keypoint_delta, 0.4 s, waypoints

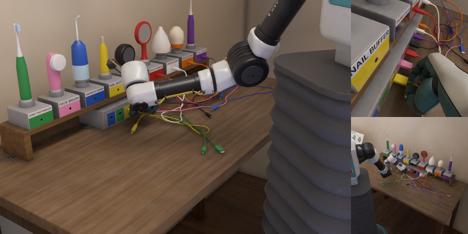R -131 514 1286, -33 91 24, 58 0 82, 0, tips 17 38 105, 19 52 107, 6 44 63, -10 41 56, -22 41 51. Base. Camera 533, 0 38 93, 100 1 0

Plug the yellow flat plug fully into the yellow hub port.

R493498504496500495501500503t502511494i503488493m500500500r500502499l500501499 B500500500
